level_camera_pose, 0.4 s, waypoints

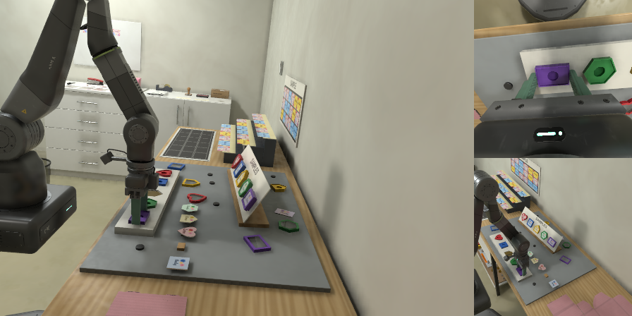R -213 440 870, 0 100 1, 0 -1 100, 61. Base. Camera 487, 3 29 96, 99 -10 0
R447610467500600501500499600061 B500500500

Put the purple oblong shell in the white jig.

R447610468500600500500500600076
